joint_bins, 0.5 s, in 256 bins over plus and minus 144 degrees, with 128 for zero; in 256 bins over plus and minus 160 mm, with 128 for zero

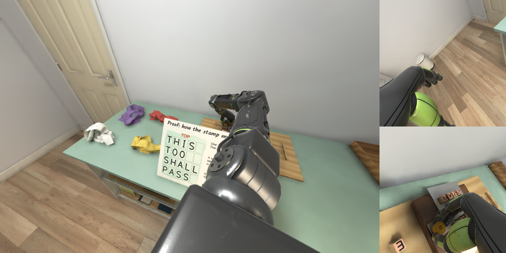R joints 37 89 -70 55 72 -76 116, 185 -795 55, -1 0 -100, -78 -63 0, 17, tips 16 30 124, 26 61 126, 6 63 124, -10 43 56, -22 42 51. L joints 90 52 -56 100 69 -97 40, 526 267 374, 0 0 -100, -100 0 0, 96, tips 15 12 123, 21 -106 124, 4 -106 125, -13 -107 122, -28 -104 102. Torso joints 457. Base. Head -60 40. Camera 65 -76 616, 38 -66 -65, -87 -50 0

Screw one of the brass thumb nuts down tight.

122 140 120 144 125 158 112 89 127 119 129 127 138 128 128 133 129 128 126 132 128 127 131 128 128 128 128 128 128 128 255 128 128 128 128 128 128 128 128 128 128 128 128 128 128 128 128 128 128 128 128 128
